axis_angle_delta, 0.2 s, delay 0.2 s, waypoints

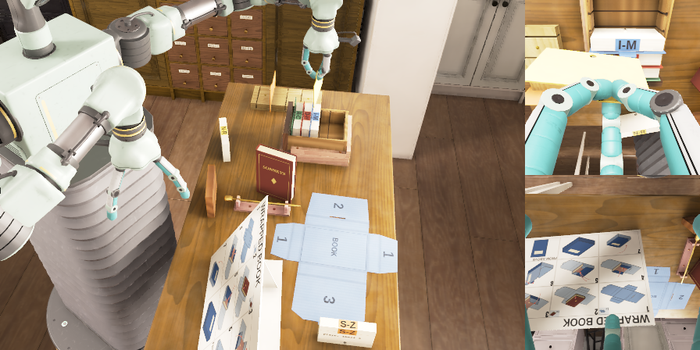R 378 -59 348, 0 0 -100, 0 100 0, 142, tips 0 -82 147, 71 41 147, -71 41 147. L 362 597 247, 0 0 -100, 86 -50 0, 0, tips 0 6 147, 6 -4 146, -8 -6 147. Base. Camera 985 -456 1098, -43 55 -72, 79 61 0

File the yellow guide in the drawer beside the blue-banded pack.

right position: 0.0 0.0 0.0; rotation: 0.92 -0.37 -0.11 0.1
left position: 5.4 -2.6 -4.2; rotation: -0.30 -0.83 0.47 0.3; gripper: 0.1; thumb: 0.0 -1.2 -0.7; index: -1.3 0.8 -0.9; middle: 1.7 1.1 -1.1
base: -0.1 0.0 0.0
